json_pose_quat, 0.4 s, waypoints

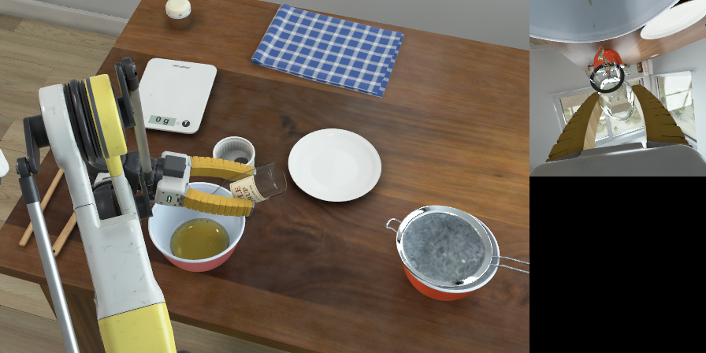R 364 -310 956, -49 -84 -23, 87 -50 0, 54. Camera -349 39 2026, 54 -29 -79, -48 -88 -1
{"arm": {"position": [0.364, -0.310, 0.956], "rotation": [0.310, 0.677, 0.393, -0.539], "gripper": 0.054}}

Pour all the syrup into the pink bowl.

{"arm": {"gripper": 0.044}}
